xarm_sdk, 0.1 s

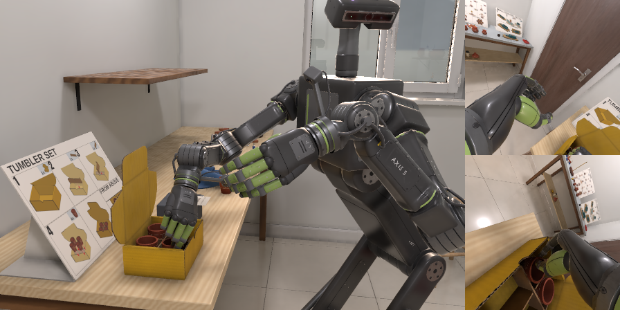R 564 127 62, 36 -7 -93, 15 99 -2, 0, tips 15 37 124, 17 55 125, 7 45 63, -10 43 56, -22 42 51. L 515 381 314, 61 -63 -48, -71 -70 1, 40, tips 15 -19 124, 21 -74 126, 4 -74 125, -12 -75 122, -27 -77 109. Base. Camera 773 1028 507, -35 -90 -24, -93 36 1
right.set_servo_cartesian([563.7, 127.2, 61.9, -178.9, 21.4, 172.0])
right.set_gripper_position(0)
right.move_thumb(15.1, 36.8, 124.1)
right.move_index(16.8, 55.1, 125.5)
right.move_middle(6.8, 44.8, 62.5)
right.move_ring(-10.3, 42.8, 56.0)
right.move_little(-21.9, 41.9, 51.0)
left.set_servo_cartesian([514.7, 381.0, 314.3, 178.8, -61.4, -44.4])
left.set_gripper_position(356)
left.move_thumb(15.2, -19.0, 124.4)
left.move_index(21.0, -74.0, 125.6)
left.move_middle(4.1, -74.4, 125.5)
left.move_ring(-12.4, -75.3, 121.7)
left.move_little(-27.4, -77.1, 109.1)
base.move(0.0, 0.0, 0.0)

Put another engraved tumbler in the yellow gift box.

right.set_servo_cartesian([563.9, 127.8, 61.6, -178.8, 21.4, 172.0])
right.set_gripper_position(56)
right.move_thumb(15.1, 32.2, 124.2)
right.move_index(15.8, 62.3, 125.5)
right.move_middle(6.8, 43.8, 67.0)
right.move_ring(-10.3, 40.8, 61.0)
right.move_little(-21.4, 40.4, 53.5)
left.set_servo_cartesian([514.7, 380.9, 314.3, 179.0, -61.4, -44.5])
left.set_gripper_position(358)
left.move_thumb(14.7, -18.9, 125.0)
left.move_index(20.9, -74.7, 125.9)
left.move_middle(4.1, -74.8, 125.6)
left.move_ring(-12.5, -75.5, 121.6)
left.move_little(-27.3, -77.3, 109.2)
base.move(-0.1, 0.1, 0.0)
